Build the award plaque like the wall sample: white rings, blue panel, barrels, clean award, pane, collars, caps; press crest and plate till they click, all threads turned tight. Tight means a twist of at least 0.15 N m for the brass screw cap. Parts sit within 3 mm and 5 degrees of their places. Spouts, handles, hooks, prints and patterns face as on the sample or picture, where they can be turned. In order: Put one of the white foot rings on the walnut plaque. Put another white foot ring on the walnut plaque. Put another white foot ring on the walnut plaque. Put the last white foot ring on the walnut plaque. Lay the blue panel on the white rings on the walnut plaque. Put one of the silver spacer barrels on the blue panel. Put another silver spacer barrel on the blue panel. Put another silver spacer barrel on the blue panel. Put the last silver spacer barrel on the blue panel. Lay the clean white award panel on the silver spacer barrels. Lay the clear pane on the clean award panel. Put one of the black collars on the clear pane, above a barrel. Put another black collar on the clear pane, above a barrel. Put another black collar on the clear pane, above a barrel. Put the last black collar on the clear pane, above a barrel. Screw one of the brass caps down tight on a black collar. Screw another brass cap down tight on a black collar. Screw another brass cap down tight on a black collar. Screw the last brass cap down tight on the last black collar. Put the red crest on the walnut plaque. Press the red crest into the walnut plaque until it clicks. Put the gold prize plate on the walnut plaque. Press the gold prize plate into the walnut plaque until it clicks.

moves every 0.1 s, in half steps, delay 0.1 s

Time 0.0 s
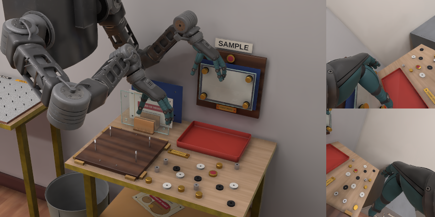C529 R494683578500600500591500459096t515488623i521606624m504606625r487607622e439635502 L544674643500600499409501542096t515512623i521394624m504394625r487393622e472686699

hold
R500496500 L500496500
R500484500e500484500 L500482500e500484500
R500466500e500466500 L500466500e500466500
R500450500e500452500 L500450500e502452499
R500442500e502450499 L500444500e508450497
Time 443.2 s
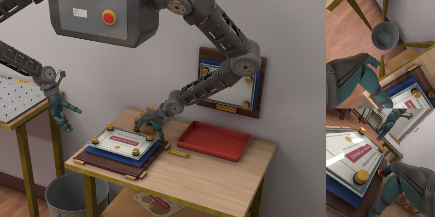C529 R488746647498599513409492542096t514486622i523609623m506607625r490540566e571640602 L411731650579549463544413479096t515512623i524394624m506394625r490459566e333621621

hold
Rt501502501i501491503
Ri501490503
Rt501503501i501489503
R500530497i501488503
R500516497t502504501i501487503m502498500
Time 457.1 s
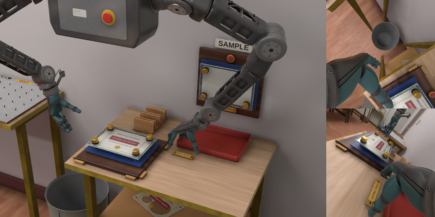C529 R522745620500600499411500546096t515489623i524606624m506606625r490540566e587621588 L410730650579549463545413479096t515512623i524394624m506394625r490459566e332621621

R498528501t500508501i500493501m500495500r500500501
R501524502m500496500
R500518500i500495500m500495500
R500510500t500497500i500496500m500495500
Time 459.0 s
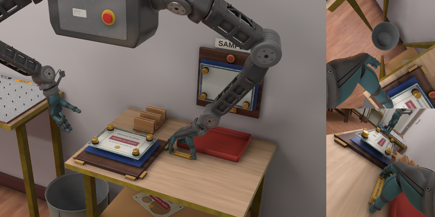C529 R521751621499600500411499546086t515495625i524596626m506596625r490540564e584626589 L410730650579549463545413479096t515512623i524394624m506394625r490459566e332621621

Ri500496501r500500497
Rr500500497
Rr500501497
hold
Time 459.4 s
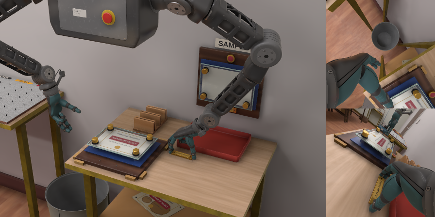C529 R521751621499600500411499546085t515495625i524596626m506596625r490540560e584626588 L410730650579549463545413479096t515512623i524394624m506394625r490459566e332621621

Rr500501498
hold
Rr500501498
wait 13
R503496498
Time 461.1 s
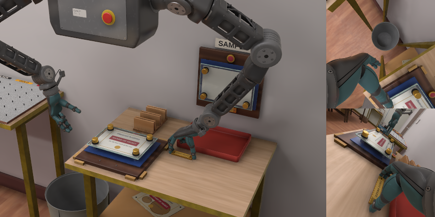C529 R521751621499600500411499546085t515495625i524596626m506596625r490542556e584626588 L410730650579549463545413479096t515512623i524394624m506394625r490459566e332621621

R500488497
R486472495
R467456493
R447438487
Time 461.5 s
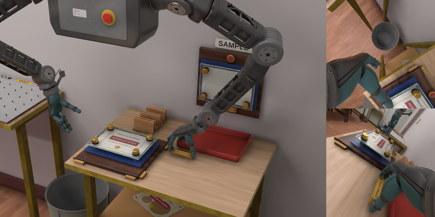C529 R520747620500600499411500546085t515495625i524595626m506595626r490542556e585624588 L410730651579549463544413479096t515512623i524394624m506394625r490459566e332621621

R435426484500498500500
R425422481
R420426481500498500500
R413438478
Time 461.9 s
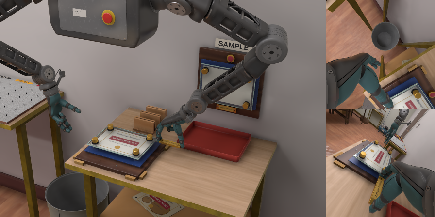C529 R507733617500600499411500545085t515495625i524595626m506595626r490542556e587620583 L410730651579549463544413479096t515512623i524394624m506394625r490459566e332621621

R405454477500498500500
R398474475
R392488474e460564503
R391498473
